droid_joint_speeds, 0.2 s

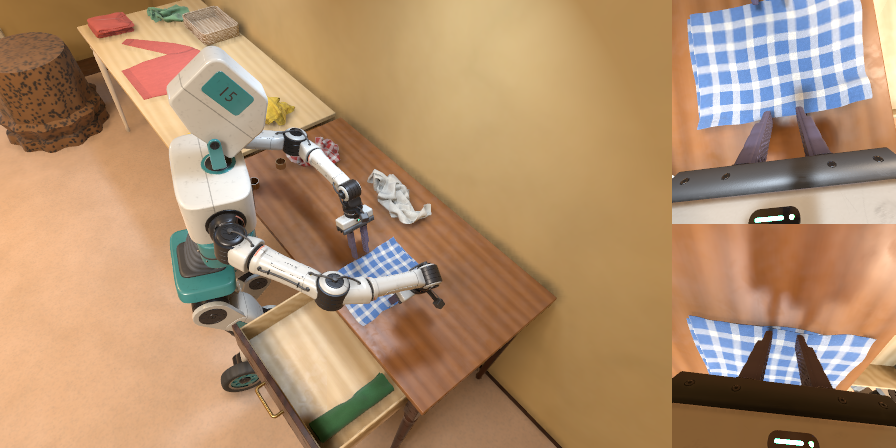R joints 84 47 -96 49 -67 85 73, 544 -379 809, -10 33 -94, -96 -27 0, 38. L joints 79 -6 -88 67 -100 69 -2, 487 -172 823, 10 -33 -94, -96 -28 0, 39. Torso joints 307. Base. Camera 51 -1027 2118, 23 60 -77, 94 -33 3

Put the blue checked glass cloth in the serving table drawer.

[-0.02, -0.01, 0.00, -0.01, 0.00, -0.02, -0.01, 0.70, -0.05, -0.05, -0.02, -0.12, -0.02, -0.05, -0.06, 0.69, 0.000, 0.000, 0.000, 0.00]
